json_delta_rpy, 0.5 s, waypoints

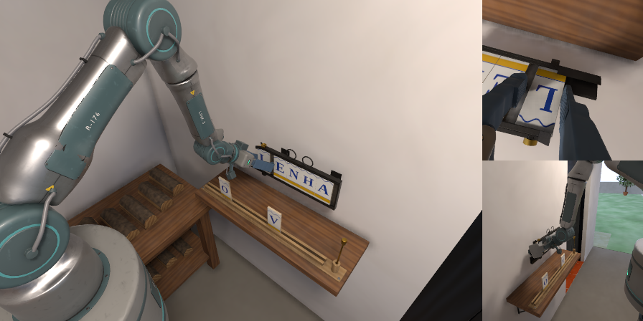R 671 145 200, 77 5 -64, -6 100 0, 60. Camera 162 -441 840, 46 62 -64, 76 -64 -7

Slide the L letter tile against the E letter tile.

{"arm": {"position": {"x": -10.3, "y": -9.6, "z": -5.3}, "rotation": {"roll": 0.6, "pitch": 0.6, "yaw": -3.9}, "grip": 0.67}}
